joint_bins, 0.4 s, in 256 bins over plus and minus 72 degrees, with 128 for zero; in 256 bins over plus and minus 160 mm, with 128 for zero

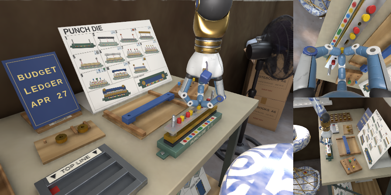R joints -14 23 -38 130 25 33 -44, 385 -112 877, 1 0 -100, 100 3 1, 8, tips 0 -12 132, 11 6 133, -10 5 133. Torso joints 518. Base. Camera 158 301 1126, 65 -61 -44, -69 -72 -2

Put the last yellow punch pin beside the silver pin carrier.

133 130 126 117 125 137 126 39 128 124 128 131 130 128 124 131 128 128 128 128 128
